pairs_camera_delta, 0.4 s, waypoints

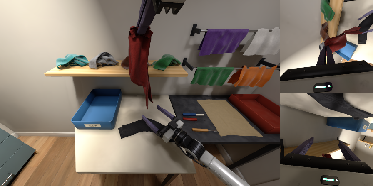R 70 116 556, -63 -48 62, -78 39 -49, 112. L 5 -201 287, -26 6 96, 22 98 -1, 5. Base. Head 0 38. Camera 576, 0 -79 -61

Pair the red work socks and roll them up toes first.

R: position x=+0 y=+0 z=+0 | L: position x=+27 y=+21 z=+14 rotation rx=+0.0 ry=+0.1 rz=-0.1 grip=-2
